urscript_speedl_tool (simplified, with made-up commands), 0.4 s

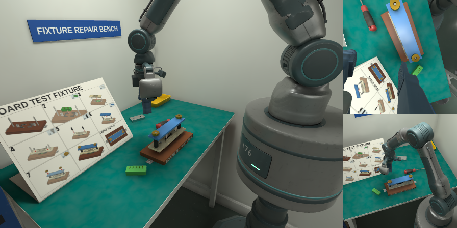R -94 300 665, 0 100 0, 29 0 -96, 90. Base. Camera 483, 0 43 90, 100 0 0

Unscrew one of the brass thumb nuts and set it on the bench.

speedl(in_tool([0.000, 0.000, 0.000, 0.00, 0.00, 0.00]), a=5)
rq_move(0)
set_base([0.001, -0.017, 0.087])
